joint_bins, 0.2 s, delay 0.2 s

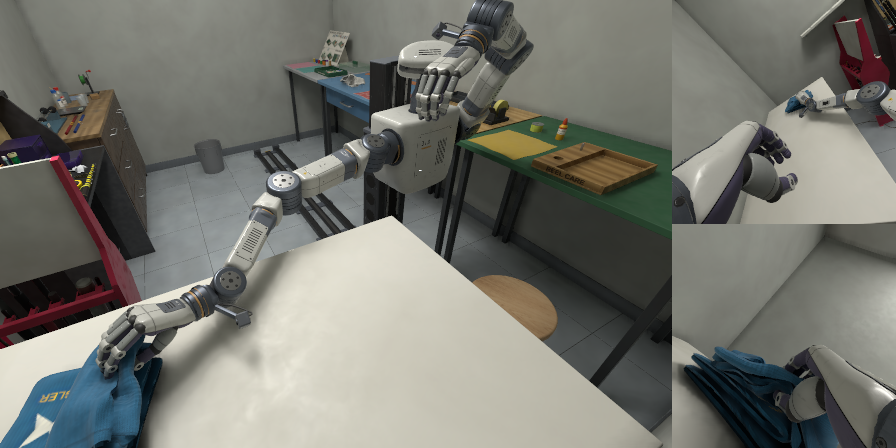R joints 67 86 -80 41 155 32 -56, 398 -1009 869, 27 -84 -47, 14 -45 88, 10, tips 16 39 122, 21 64 126, 4 63 125, -13 60 123, -27 60 109. L joints 148 -14 -100 53 -19 55 165, 370 -306 1143, 5 -25 -97, -13 96 -25, 22, tips 15 -28 124, 21 -66 125, 4 -65 125, -13 -67 121, -28 -68 109. Torso joints 430. Base. Camera 853 -847 1362, -70 42 -58, 54 84 -5

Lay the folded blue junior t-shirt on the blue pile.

131 121 130 116 125 124 127 0 128 128 128 128 128 128 128 128 128 128 128 128 128 128 128 128 128 128 128 128 128 128 61 128 128 128 128 128 128 128 128 128 128 128 128 128 128 128 128 128 128 128
